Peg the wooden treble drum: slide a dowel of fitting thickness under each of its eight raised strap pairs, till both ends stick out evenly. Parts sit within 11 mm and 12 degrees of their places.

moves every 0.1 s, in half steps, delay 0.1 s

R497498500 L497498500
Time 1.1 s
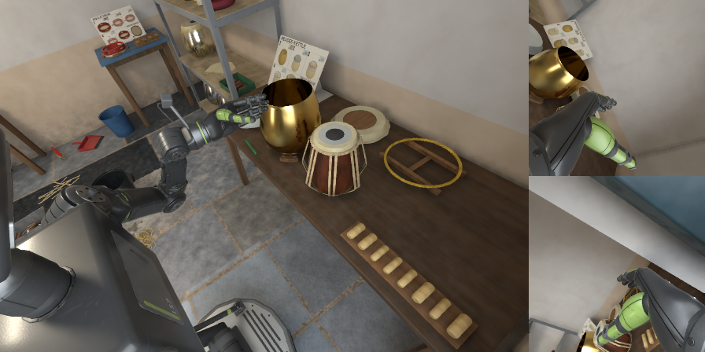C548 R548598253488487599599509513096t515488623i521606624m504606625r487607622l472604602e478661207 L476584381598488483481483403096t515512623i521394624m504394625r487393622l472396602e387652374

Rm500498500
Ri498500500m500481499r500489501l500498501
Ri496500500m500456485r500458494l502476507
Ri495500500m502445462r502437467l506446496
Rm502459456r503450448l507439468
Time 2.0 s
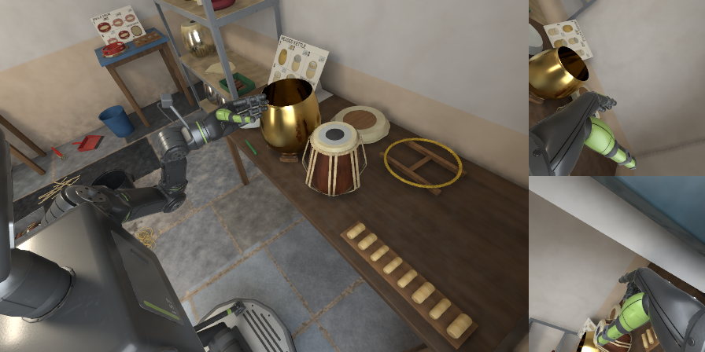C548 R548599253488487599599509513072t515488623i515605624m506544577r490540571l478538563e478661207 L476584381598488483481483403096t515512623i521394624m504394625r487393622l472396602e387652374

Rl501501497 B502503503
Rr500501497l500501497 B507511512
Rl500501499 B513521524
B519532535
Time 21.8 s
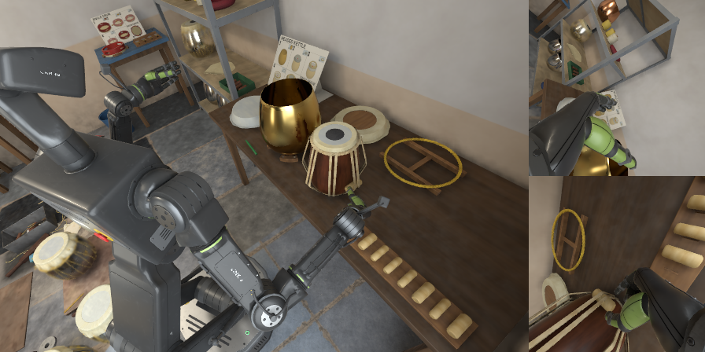C548 R545679378494523597563576486022t515521624i515573626m507544574r490540566l479539559e471657288 L400584464596488527525483405096t515512623i521394624m504394625r487393622l472396602e322652418

R512486504486466459500
R509486504487466460500
R509486504487466460500
R512486504487464460500
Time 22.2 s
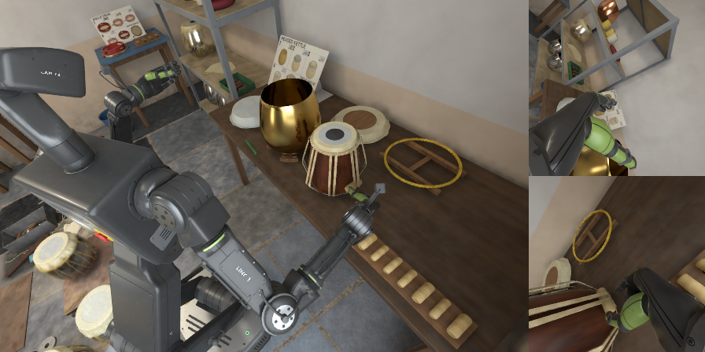C548 R547677379479537590585553498022t515521624i515573626m507544574r490540566l479539559e477652286 L400584463596488527525483405096t515512623i521394624m504394625r487393622l472396602e322652418

R512486504484464461500
R513486502486466459500
R515484504487466460500
R514486505489468464500
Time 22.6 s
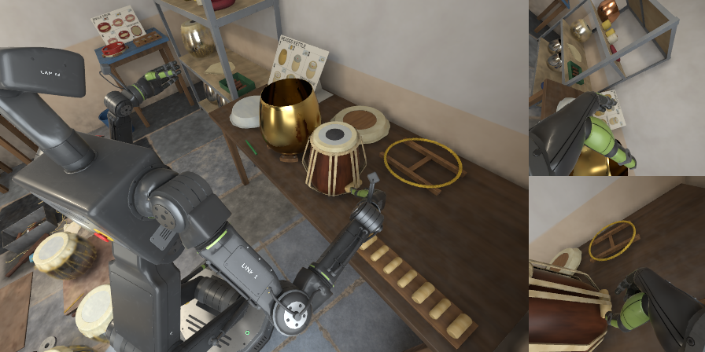C548 R550675379471554579595526517022t515521624i515573626m507544574r490540566l479539559e484646285 L400584463596488527525483405096t515512623i521394624m504394625r487393622l472396602e322652418

R511486506488472469500
R508490506490476473500
R504492508492478477500
R498496509494484481500
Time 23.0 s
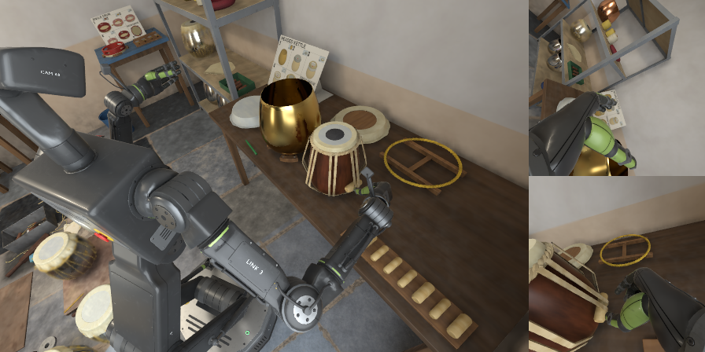C548 R552674380469567568593507535022t515521624i515573626m507544574r490540566l479539559e489643286 L400584463596488527525483405096t515512623i521394624m504394625r487393622l472396602e322652418

R497496510495488486500
R496498509497492490500
R496498505e504494498
hold
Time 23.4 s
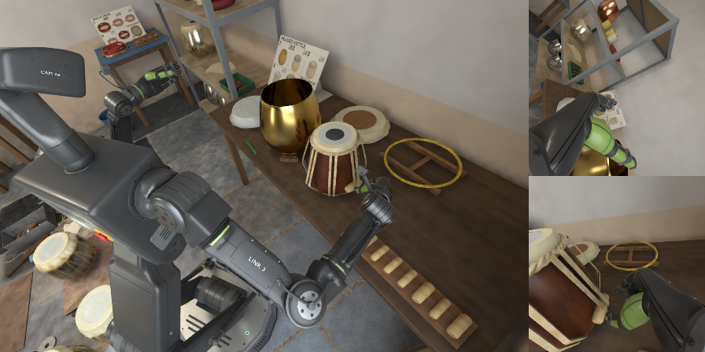C548 R552674382470572563590500543022t515521624i515573626m507544574r490540566l479539559e490642287 L400584464596488527525483405096t515512623i521394624m504394625r487393622l472396602e322652418

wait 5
R497496500
hold
R497496500
hold
hold
R490500510
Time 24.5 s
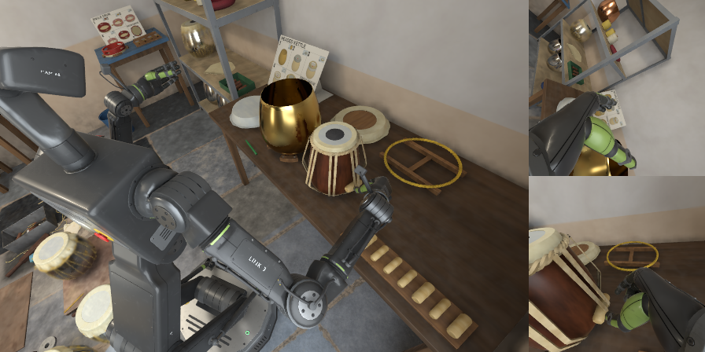C548 R552674382470572563591500542022t515521624i515573626m507544574r490540566l479539559e490642287 L400584464596488527525483405096t515512623i521394624m504394625r487393622l472396602e322652418

R483504522
R477508530
R477508530
R481506526
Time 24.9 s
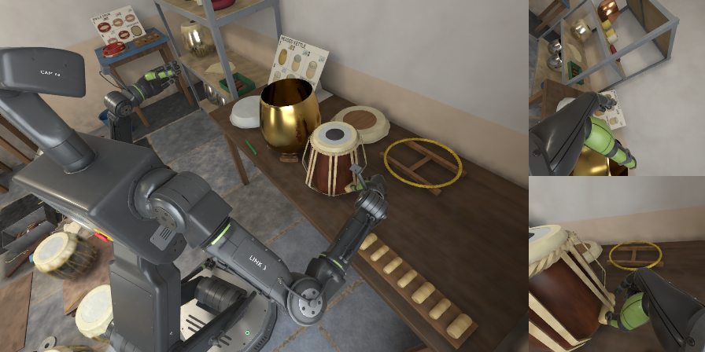C548 R549675387470572563591500542022t515521624i515573626m507544574r490540566l479539559e490644289 L400584464596488527525483405096t515512623i521394624m504394625r487393622l472396602e322652418

R486504519
R490500510
hold
hold
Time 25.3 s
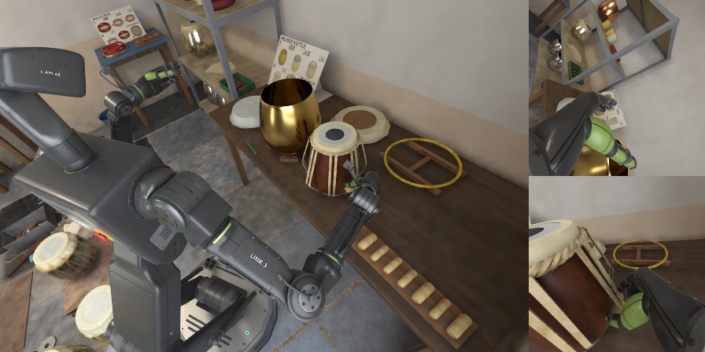C548 R546677390470572563591500542022t515521624i515573626m507544574r490540566l479539559e489645290 L400584464596488527525483405096t515512623i521394624m504394625r487393622l472396602e322652418

hold
Rt500505500i500494500
hold
Rt500505500i500494500
Rt500505500i500494500
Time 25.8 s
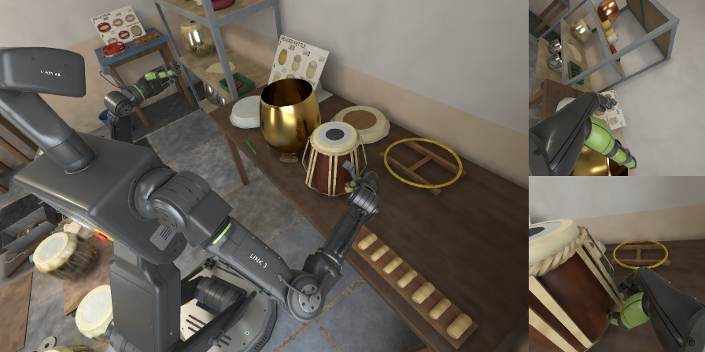C548 R546677390470572563591500542015t515526624i515568626m507544574r490540566l479539559e489645290 L400584464596488527525483405096t515512623i521394624m504394625r487393622l472396602e322652418

Rt500504500i501494500
Rt500504500i500499500
Rt500504500i500500499
Rt500504500
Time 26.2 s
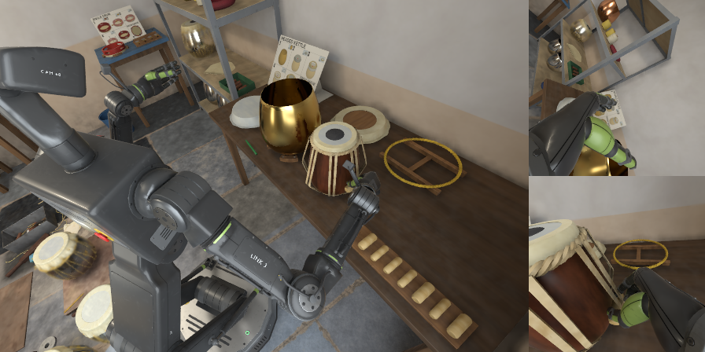C548 R546677390470572563591500542009t515531625i515566626m507544574r490540566l479539559e490645290 L400584464596488527525483405096t515512623i521394624m504394625r487393622l472396602e322652418

Rt500505500
Rt500505500
Rt500505500
Rt500505500
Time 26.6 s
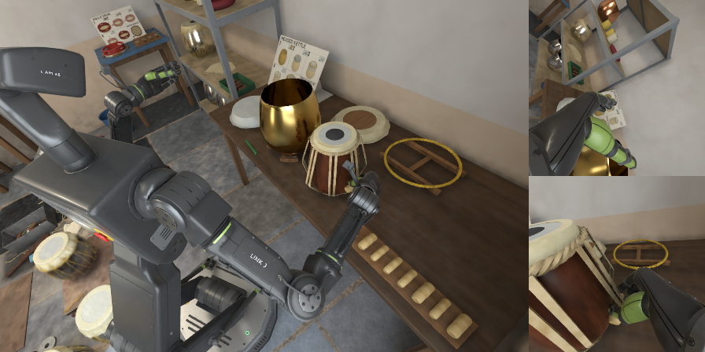C548 R546677390470572563591500542004t516537625i515566625m507544574r490540566l479539559e489645290 L400584464596488527525483405096t515512623i521394624m504394625r487393622l472396602e322652418

Rt500504500
Rt500505500
Rt500505498i501495499
Rt501514494i502485496m500500497r500501498l500501498
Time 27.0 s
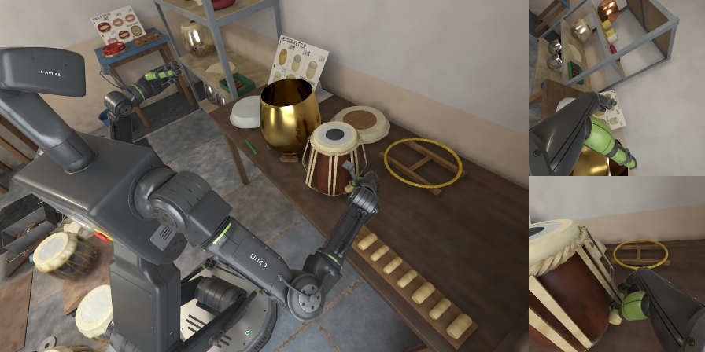C548 R546677390470572563591500542000t516540625i515566625m507544574r490540566l479539559e489645290 L400584464596488527525483405096t515512623i521394624m504394625r487393622l472396602e322652418

Rt501516493i502482495r500500497l501500497
Rt501516493i502482494m500500497r500500497l501501497
Rt501518492i503481493m500500497r500500497l501501497
Rt502521490i504479492m500500497r500500497
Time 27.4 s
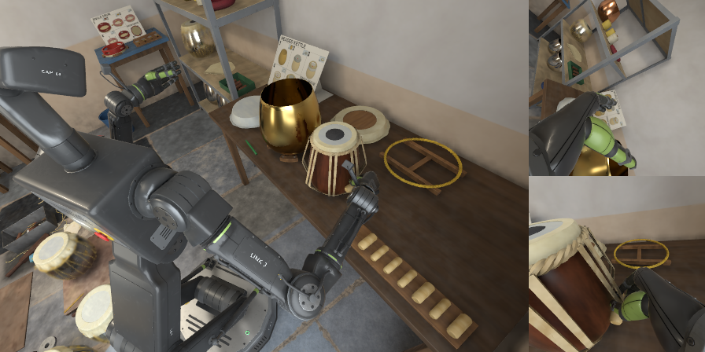C548 R546677391470572563590500543000t516544623i516561624m507544571r490540562l479540556e489645291 L400584464596488527525483405096t515512623i521394624m504394625r487393622l472396602e322652418

R506490489t502524488i504476490m500500497r500500497l500500498
R514484475t502526486i504474488m500500497r500500497l500500498
R526482459t502529484i502472486m500500497l500500498
R536480442t502529483m500500497r500501497l500501498
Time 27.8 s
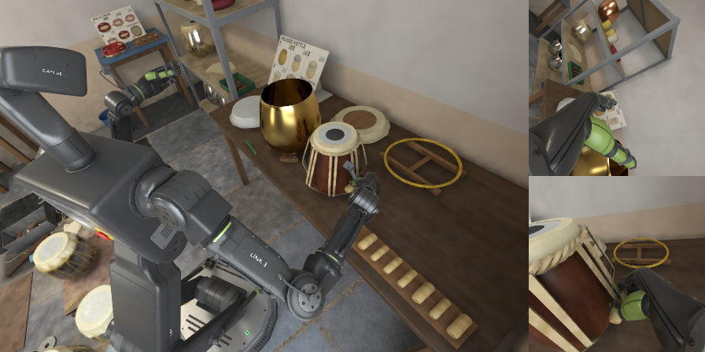C548 R547677389469572562590501543000t518545623i519559623m507544567r490540559l479540553e490644289 L399585465596489527525483405096t515512623i521394624m504394625r487393622l472396602e322652418

R541482436m500500497l500501498
R540482443
R529484462m500501498r499501499l500501499
R514488485501502498500
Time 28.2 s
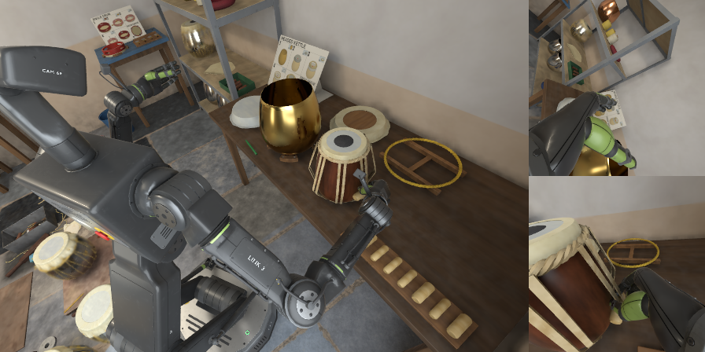C548 R552677380470572563590501543000t517546622i518558623m507544564r490541557l478541551e489642286 L400584464596488527525483405096t515512623i521394624m504394625r487393622l472396602e322652418

R497490498501506498500
R484490491501512498500r500502499
R469490482503518500500
R452490477504524501500
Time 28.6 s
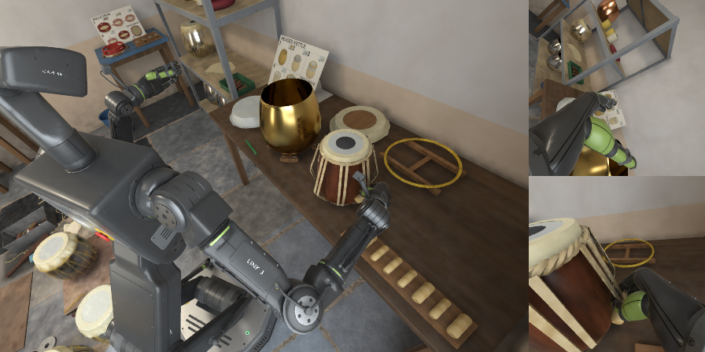C548 R550677378475572565593500536000t516548621i518559623m507545563r490543556l478542551e485643282 L401584464596489527525483405096t515512623i521394624m504394625r487393622l472396602e322652418

R438492479504530501500t504525486
R426492482504536501500
R417492490507542500500
R413490500510544500500
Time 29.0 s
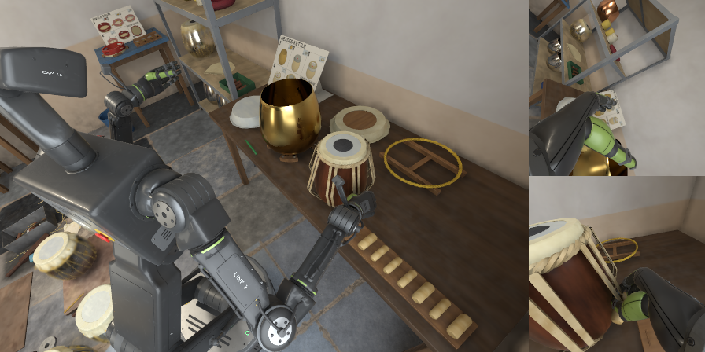C548 R538677373493570571600500509000t516548621i517560623m507545563r490543556l478542551e465655280 L400584463596488527525483405096t515512623i521394624m504394625r487393622l472396602e322652418

R412490511510542500500
R414490521508542499500e368554569
R420490527508540499500e389534564
R425490534510536497500e407520558
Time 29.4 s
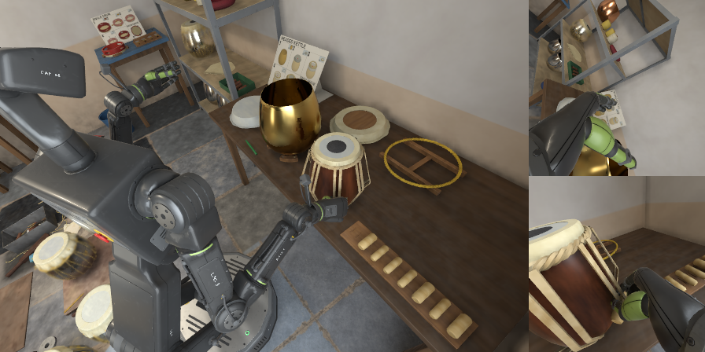C548 R522677374518567572597500476000t517547621i517560623m507545563r490543556l478542551e436667294 L400584463596488527525483405096t515512623i521394624m504394625r487393622l472396602e322652418

R435488536510532497500e422510554
R444488538510526497500e436504552
R454488538508522496500e454502545
R465486536508520496500e471502536
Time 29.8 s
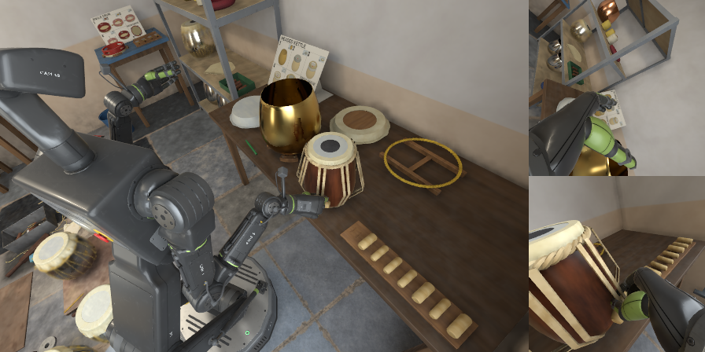C548 R511678379535565567589500454000t517547621i516560623m507545563r490543556l478542551e421669305 L400584463596488527525483405096t515512623i521394624m504394625r487393622l472396602e322652418

R480488533507512498500e494504525
R500490533e520506513
R518492536505498496500e544510508
R529492544t503527484i505472487e561512508
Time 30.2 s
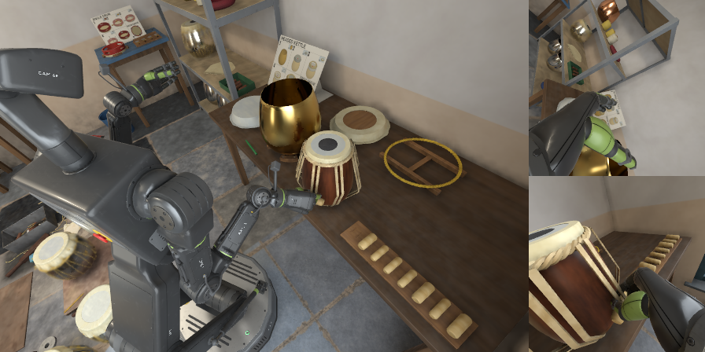C548 R510677383541565565585500447000t516547621i516559622m507545563r490543556l478542551e423669308 L399584463596488527525483405096t515512623i521394624m504394625r487393622l472396602e322652418

R533494550e569512512
R534494551e572510514
R531494548e565506514
R526494542e554504515
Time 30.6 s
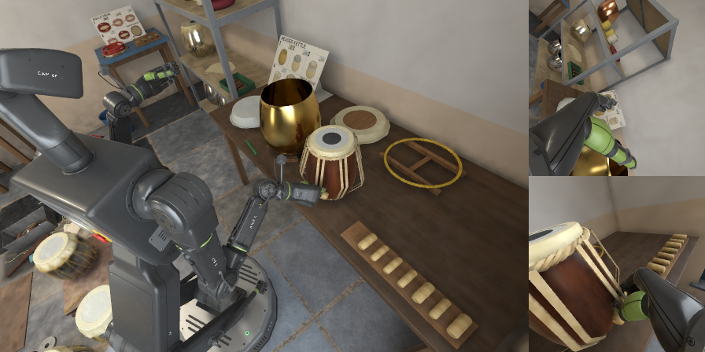C548 R516677390540564565585500447000t515547621i516558622m507545563r490543556l478542551e436671310 L399584463596488527525483405096t515512623i521394624m504394625r487393622l472396602e322652418

R517492528e536502505
R503492510e521498488
R496490502e512496481
R494490501
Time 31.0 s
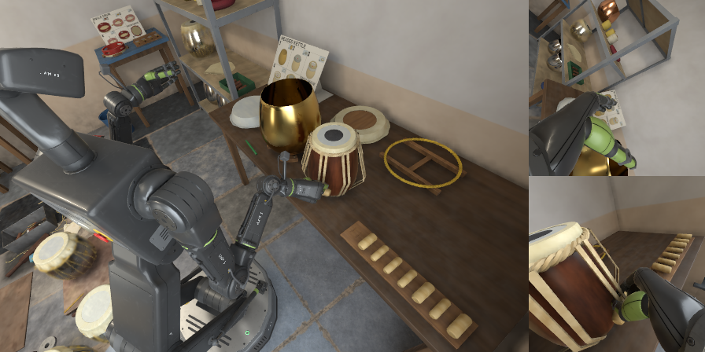C548 R517677392540564565585500448000t515547621i516558622m507545563r490543556l478542551e441671309 L400584464596488527525483405096t515512623i521394624m504394625r487393622l472396602e322652418

hold
hold
hold
hold
